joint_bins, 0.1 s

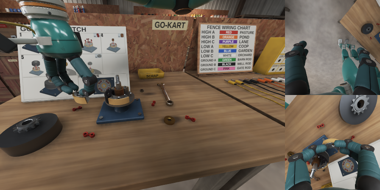R joints 85 49 -67 107 86 -92 54, 433 -103 95, 1 -1 -100, 94 35 1, 24, tips 0 -23 130, 12 12 128, -12 25 133. L joints 131 80 -88 77 -64 115 -62, 445 356 426, 0 0 -100, 0 -100 0, 126, tips 0 75 145, 12 -74 147, -12 -74 147. Torso joints 474. Base. Head -46 30. Camera 171 -65 211, 60 -62 -50, -72 -70 0

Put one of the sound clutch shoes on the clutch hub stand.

129 137 133 135 136 124 95 19 128 128 128 128 128 128 128 128 128 128 128 128 128 128 128 128 255 128 128 128 128 128 128 128 128 128 128 128 128 128 128 128
